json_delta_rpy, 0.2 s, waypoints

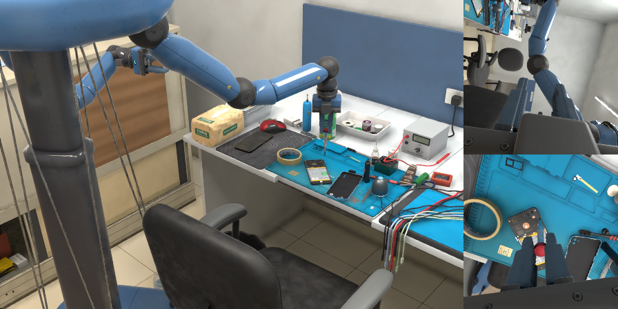R 432 -688 893, 2 -1 -100, 2 -100 1, 16. L 474 -113 1096, -35 -94 -1, -1 0 100, 35. Base. Camera -1325 -737 1774, 85 19 -49, 19 -98 -4

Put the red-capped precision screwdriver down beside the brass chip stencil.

{"right": {"position": {"x": -37.9, "y": -16.6, "z": 1.6}, "rotation": {"roll": -1.3, "pitch": -2.1, "yaw": -5.0}, "grip": 0.00}, "left": {"position": {"x": -0.9, "y": 0.2, "z": 0.3}}, "base": {"forward": -0.2, "left": 0.0, "turn_left": 0.0}}
